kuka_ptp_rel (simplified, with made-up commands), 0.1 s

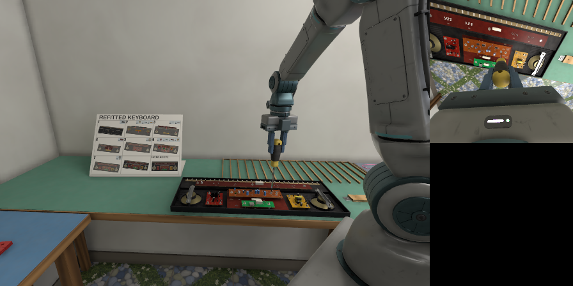R joints -22 11 -50 121 10 52 -5, 415 -149 205, 0 0 -100, -47 -88 0, 31. Torso joints 494. Base. Camera 45 465 445, 71 -63 -30, -66 -75 1

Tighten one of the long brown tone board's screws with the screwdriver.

PTP_REL {A1 2.35, A2 -0.09, A3 2.29, A4 -0.39, A5 -0.25, A6 0.42, A7 -12.41}
GRIP(22.4)
